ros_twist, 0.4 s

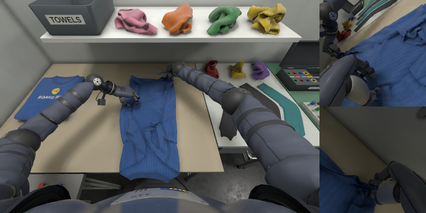R 771 -64 31, 20 3 -98, 97 15 20, 0, tips 16 39 125, 22 53 126, 9 52 128, -13 47 121, -28 49 109. L 536 157 42, 2 -10 -99, -24 96 -11, 23, tips 16 -29 123, 21 -66 125, 4 -68 125, -12 -65 121, -28 -67 109. Base. Head 0 54. Camera 123 0 597, 58 0 -81, 0 -100 0

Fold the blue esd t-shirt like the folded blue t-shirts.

right_twist: {linear: {x: 0.000, y: 0.000, z: 0.000}, angular: {x: 0.00, y: 0.00, z: 0.00}}
right_gripper: {position: 0.000}
right_thumb: {thumb_x: 0.000, thumb_y: 0.000, thumb_z: 0.000}
right_index: {index_x: 0.000, index_y: 0.000, index_z: 0.000}
right_middle: {middle_x: 0.000, middle_y: 0.000, middle_z: 0.000}
right_ring: {ring_x: 0.000, ring_y: 0.000, ring_z: 0.000}
right_little: {little_x: 0.000, little_y: 0.000, little_z: 0.000}
left_twist: {linear: {x: -0.008, y: 0.015, z: 0.005}, angular: {x: 0.06, y: 0.04, z: 0.54}}
left_gripper: {position: 0.028}
left_thumb: {thumb_x: -0.002, thumb_y: 0.013, thumb_z: 0.003}
left_index: {index_x: 0.000, index_y: -0.009, index_z: 0.000}
left_middle: {middle_x: 0.000, middle_y: 0.000, middle_z: 0.000}
left_ring: {ring_x: 0.000, ring_y: -0.011, ring_z: 0.000}
left_little: {little_x: 0.000, little_y: -0.012, little_z: 0.000}
cmd_vel: {linear: {x: 0.000, y: 0.000}, angular: {z: 0.000}}
head: {pan: 0.00, tilt: 0.00}
